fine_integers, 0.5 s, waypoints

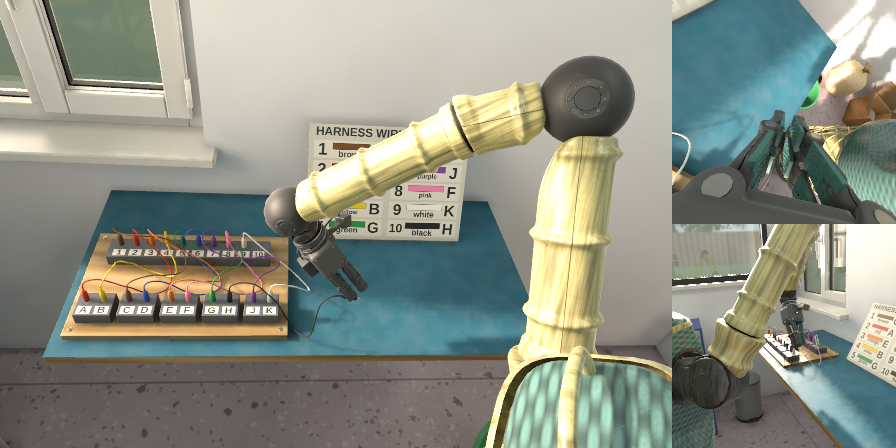R 483 -322 164, -48 -33 -81, -82 50 28, 11. Base. Camera 203 245 931, 37 -62 -69, -81 -58 10
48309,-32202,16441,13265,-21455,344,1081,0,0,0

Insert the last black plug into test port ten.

62650,-23899,17761,20249,-20091,-3278,0,-12,0,-6
